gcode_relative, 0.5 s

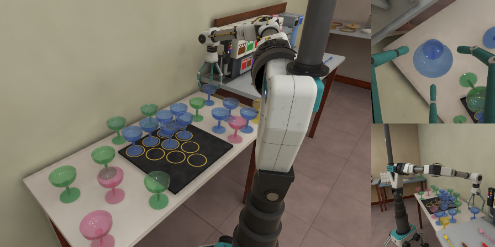R 299 -838 131, 0 0 -100, 0 100 0, 114, tips 0 -64 199, 55 32 199, -54 32 199. Base. Camera 137 582 771, 18 -82 -55, -98 -22 0

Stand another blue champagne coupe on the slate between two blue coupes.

G91 G1 X0.0 Y-0.1 Z-12.5 A0.0 B0.0 C0.0 S114.5
